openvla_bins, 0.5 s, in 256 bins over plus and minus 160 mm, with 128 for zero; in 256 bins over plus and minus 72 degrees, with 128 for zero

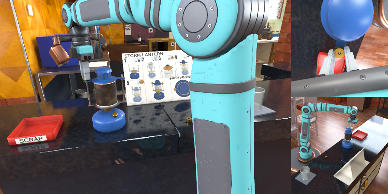R -240 -84 764, 3 93 36, 58 28 -77, 23. Camera 1224, -3 -93 -36

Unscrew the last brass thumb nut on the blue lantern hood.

128 128 128 124 29 90 0
